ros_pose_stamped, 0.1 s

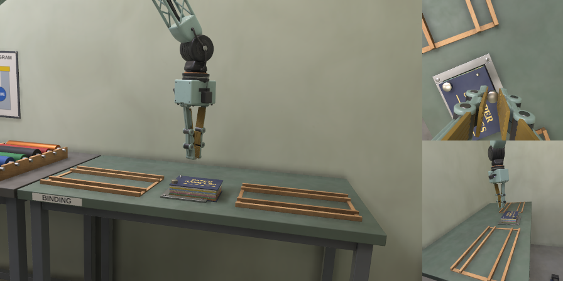R 632 -464 130, 2 -1 -100, 93 -36 2, 18. Base. Camera -426 -898 369, 93 33 -17, 34 -94 5
pose: {position: {x: 0.6316, y: -0.4640, z: 0.1298}, orientation: {x: 0.825, y: 0.565, z: 0.003, w: 0.010}}
gripper: {position: 0.0178}
base: {forward: 0.0000, left: 0.0000, turn_left: 0.000}

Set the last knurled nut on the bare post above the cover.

pose: {position: {x: 0.6151, y: -0.4394, z: 0.1265}, orientation: {x: 0.793, y: 0.610, z: -0.002, w: 0.001}}
gripper: {position: 0.0084}
base: {forward: 0.0000, left: -0.0001, turn_left: 0.000}
